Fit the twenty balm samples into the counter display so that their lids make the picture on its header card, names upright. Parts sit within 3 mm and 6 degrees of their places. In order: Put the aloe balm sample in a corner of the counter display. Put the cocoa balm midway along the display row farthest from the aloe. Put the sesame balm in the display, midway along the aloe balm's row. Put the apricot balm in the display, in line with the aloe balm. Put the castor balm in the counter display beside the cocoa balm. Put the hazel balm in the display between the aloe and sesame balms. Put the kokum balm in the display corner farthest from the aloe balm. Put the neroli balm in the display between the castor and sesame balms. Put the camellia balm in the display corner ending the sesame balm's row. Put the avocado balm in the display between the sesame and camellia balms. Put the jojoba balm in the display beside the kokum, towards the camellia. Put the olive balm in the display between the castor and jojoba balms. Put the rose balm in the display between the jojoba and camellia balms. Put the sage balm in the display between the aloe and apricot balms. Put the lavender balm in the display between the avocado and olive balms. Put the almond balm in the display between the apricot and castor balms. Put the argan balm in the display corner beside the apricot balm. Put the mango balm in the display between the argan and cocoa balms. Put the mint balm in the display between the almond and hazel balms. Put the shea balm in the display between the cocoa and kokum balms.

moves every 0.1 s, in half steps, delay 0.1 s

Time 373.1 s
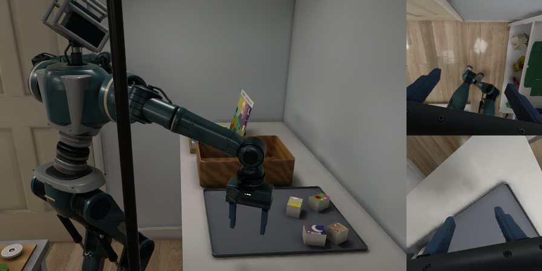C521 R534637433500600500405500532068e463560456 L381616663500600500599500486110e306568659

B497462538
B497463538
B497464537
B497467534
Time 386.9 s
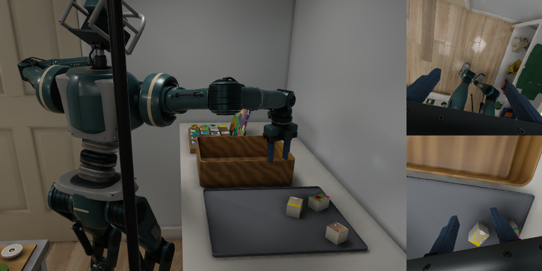C521 R568627514499600501592501538054e515557463 L382615641500600500600500509110e310568618

R550526404498562499500e496506496
R551526405498562499500e498516495
R551528405499564497500e506514501
R550528404499564497500e513512506
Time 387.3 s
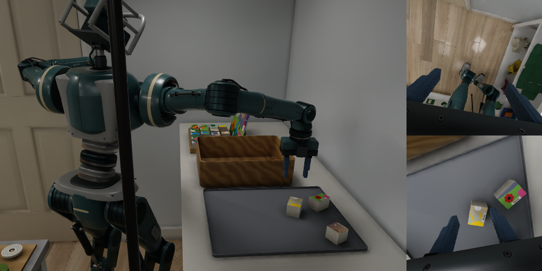C521 R579632494499600500600501492054e514558461 L382616641500600500600500509110e310568618

R550528404500562500500e522522511
R550526404500562500500
R547526405498562499500
R543526408498560499500
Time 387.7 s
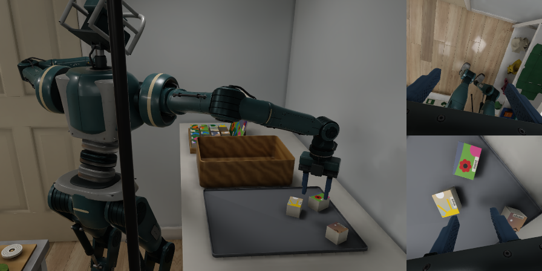C521 R590638473499600501585501448054e518562463 L382615641500600500600500509110e310568618

R541526413498556499500
R532520431498544499500
R522514451500532500500
R512506475500516500500
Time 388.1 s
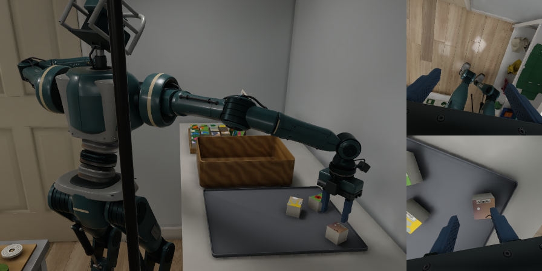C521 R598643456499600500558500419054e526570470 L382615641500600500600500509110e310568618

hold
hold
hold
R502512501498502499500
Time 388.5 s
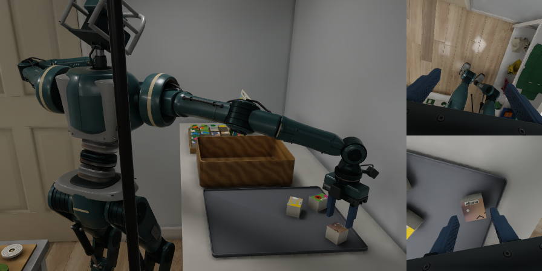C521 R600644452499600500552501415054e529573473 L382615641500600500600500509110e310568618

R503524504
R503530504500502500500
R502528501500502500495
R500520500
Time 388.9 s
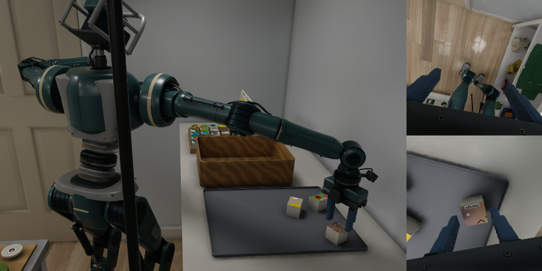C521 R600648453500600500551500414054e530575474 L382615641500600500600500509110e310568618

R499510502
R500504500
hold
hold
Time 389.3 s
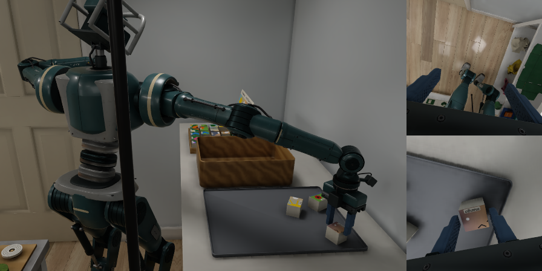C521 R600650453500600499551500414049e530577474 L382615641500600500600500509110e310568618

R500500500500500500490
hold
hold
hold
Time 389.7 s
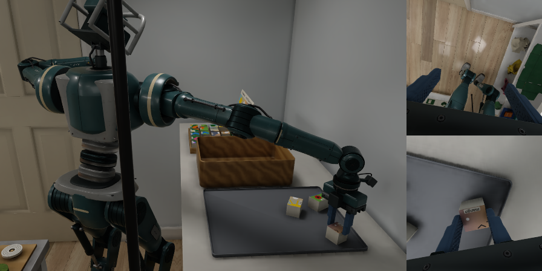C521 R600651453500600499551500414041e530577474 L382615641500600500600500509110e310568618

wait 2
R500474500
R498446504500498500500
R491424518500486500500
R484418537502472501500e462442468
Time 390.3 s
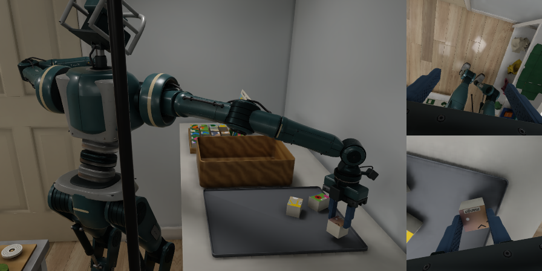C521 R600643453500600499552500415041e529573473 L382615641500600500600500509110e310568618

R474432565500456500500e454446462
R465456590501446498500e453452464
R457470601502440501500
R452472601502438501500
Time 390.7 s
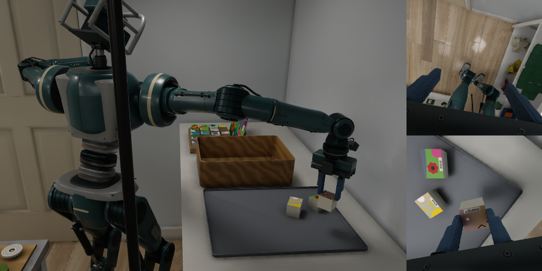C521 R594631468500600500577499436041e521562466 L382615641500600500600500509110e310568618

R453474599502436501500
R453474599502438501500
R453474599501438503500
R450474600501438503500e493496496
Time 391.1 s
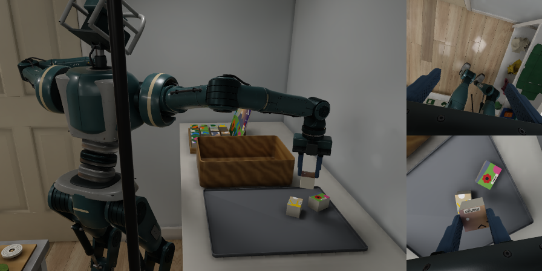C521 R582624492500600500598500483041e514554463 L382615641500600500600500509110e310568618

R449474598500438500500
R449474598502438501500
R451478599501438503500
R450482600501438503500
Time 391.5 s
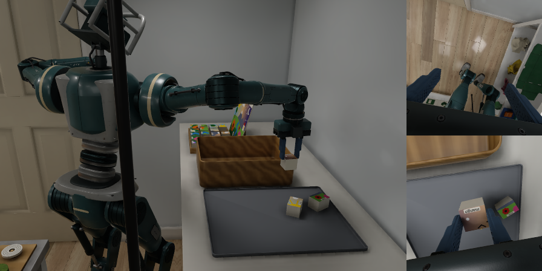C521 R572618512500600500596500528041e515553464 L382615641500600500600500509110e310568618

R449490602500440500500
R449496602500440500500e537518525
R449500602502438501500
R452500601502438501500
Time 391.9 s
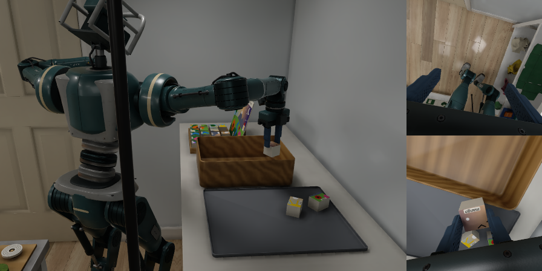C521 R562617531501600499578500563041e520555467 L382615641500600500600500509110e310568618

R452500601499438502500
R453500604499440502500
R453502604502440501500
R455500605502438501500
